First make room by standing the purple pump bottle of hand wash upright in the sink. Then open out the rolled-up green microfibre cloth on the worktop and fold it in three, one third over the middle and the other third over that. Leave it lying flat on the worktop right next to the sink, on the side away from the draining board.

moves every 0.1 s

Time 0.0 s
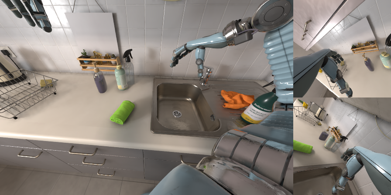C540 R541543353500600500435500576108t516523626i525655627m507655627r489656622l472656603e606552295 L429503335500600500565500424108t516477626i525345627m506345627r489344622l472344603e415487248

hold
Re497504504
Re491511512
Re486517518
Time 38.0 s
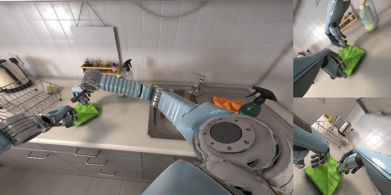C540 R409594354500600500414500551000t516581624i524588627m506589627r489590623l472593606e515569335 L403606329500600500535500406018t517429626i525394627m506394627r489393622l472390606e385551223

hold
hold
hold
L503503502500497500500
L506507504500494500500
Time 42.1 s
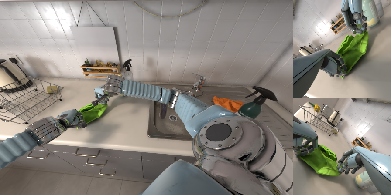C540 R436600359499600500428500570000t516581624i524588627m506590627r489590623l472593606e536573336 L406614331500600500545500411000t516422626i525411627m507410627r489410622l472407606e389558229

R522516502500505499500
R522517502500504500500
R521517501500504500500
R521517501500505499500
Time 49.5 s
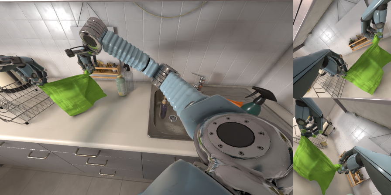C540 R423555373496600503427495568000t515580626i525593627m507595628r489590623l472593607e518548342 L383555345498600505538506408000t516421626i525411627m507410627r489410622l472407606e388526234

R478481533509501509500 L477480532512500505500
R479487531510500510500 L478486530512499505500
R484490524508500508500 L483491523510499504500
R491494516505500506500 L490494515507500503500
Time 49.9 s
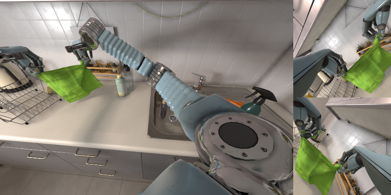C540 R413547387484597515429478567000t515580626i525593627m507595628r489590623l472593607e513547341 L373547359491597522537523410000t516421626i525411627m507410627r489410622l472407606e391528240

R496497508 L496497507504500502500
L499499502
hold
R500500499501501500500
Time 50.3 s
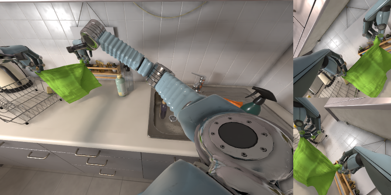C540 R412547389482597517430475567000t516580626i525593627m507595628r489590623l472593607e513548341 L372547360490597524537526411000t516421626i525412627m507410627r489410622l472407606e391529242

hold
hold
hold
R501500500
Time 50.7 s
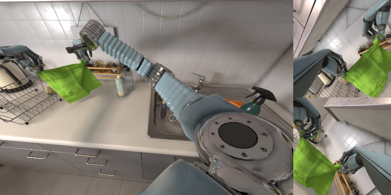C540 R412547388482597518430475567000t515580626i525593627m507595628r489590623l472593607e512548341 L372547360490597524537526411000t516421626i525412627m507410627r489410622l472407606e391529242

hold
hold
hold
hold
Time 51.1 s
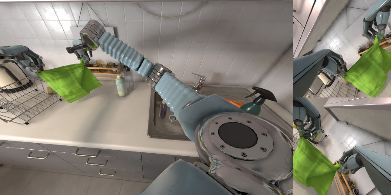C540 R412547389482597518430475567000t515580626i525593627m507595628r489590623l472593607e513548341 L372547360490597524537526411000t516421626i525412627m507410627r489410622l472407606e391529242

hold
hold
hold
hold
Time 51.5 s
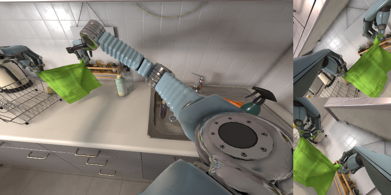C540 R412547389482597518430475567000t515580626i525593627m507595628r489590623l472593607e513548341 L372547360490597524537526411000t516421626i525412627m507410627r489410622l472407606e391529242

hold
hold
hold
hold
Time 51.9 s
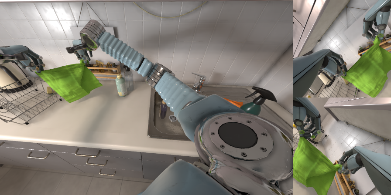C540 R412547389482597518430475567000t515580626i525593627m507595628r489590623l472593607e513548341 L372547360490597524537526411000t516421626i525412627m507410627r489410622l472407606e391529242

hold
hold
hold
hold
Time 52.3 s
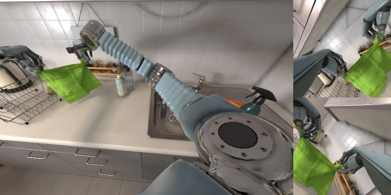C540 R412547389482597518430475567000t515580626i525593627m507595628r489590623l472593607e513548341 L372547360490597524537526411000t516421626i525412627m507410627r489410622l472407606e391529242

hold
hold
hold
hold
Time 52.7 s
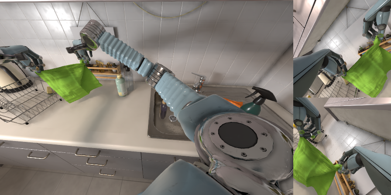C540 R412547389482597518430475567000t515580626i525593627m507595628r489590623l472593607e513548341 L372547360490597524537526411000t516421626i525412627m507410627r489410622l472407606e391529242

hold
hold
hold
hold
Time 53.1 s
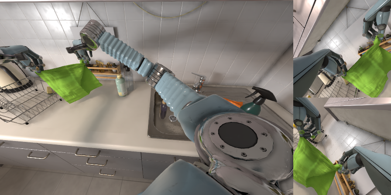C540 R412547389482597518430475567000t515580626i525593627m507595628r489590623l472593607e513548341 L372547360490597524537526411000t516421626i525412627m507410627r489410622l472407606e391529242

hold
hold
hold
hold
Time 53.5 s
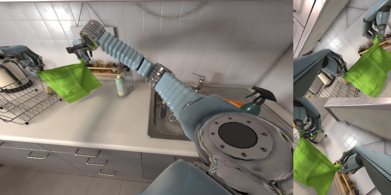C540 R412547389482597518430475567000t515580626i525593627m507595628r489590623l472593607e513548341 L372547360490597524537526411000t516421626i525412627m507410627r489410622l472407606e391529242

hold
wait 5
R503508496 L503508496
R506517492 L505517492
R509528487 L508529487
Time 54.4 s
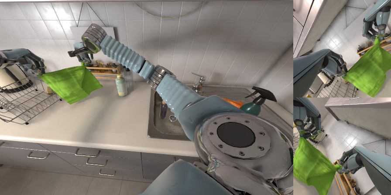C540 R413551387482597518430475567000t515580626i525593627m507595628r489590623l472593607e515551341 L373551359490597524537526411000t516421626i525412627m507410627r489410622l472407606e390531240

R513536482 L511537483
R516540477e526527498 L515541478e490520477
R518540474 L518539474
R520539471 L520538471
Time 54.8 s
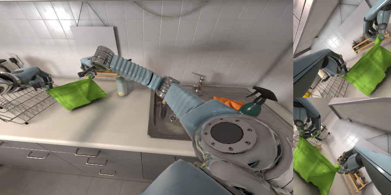C540 R420567377482597518430474567000t516580626i525593627m507595628r489590623l472593607e525562340 L380567350490596524537527411000t516421626i525412627m507410627r489410622l472407606e386540230

R520537470 L520537470
R520537470 L520538470
R520538471 L520539471
R520539472 L519540472
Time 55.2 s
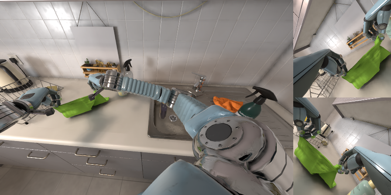C540 R429584364481597518430474567000t515580626i525593627m507595628r489590623l472593607e536574335 L389584337490596525537527411000t516421626i525412627m507410627r489410622l472407606e384551219

R519540473 L518540473e502523480
R517540474 L518540474e503521480
R517540475499499499500 L518539475498500499500
R516536476498499498500 L516536476497500499500
